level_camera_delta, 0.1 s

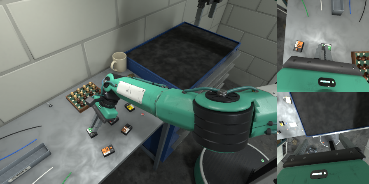R 298 303 746, 0 100 0, 70 0 72, 110. L -161 589 365, -45 82 -34, -60 0 80, 10. Camera 1545, 2 72 69, 100 -3 0

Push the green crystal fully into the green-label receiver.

R500500500500500500500 L500510503500496500499
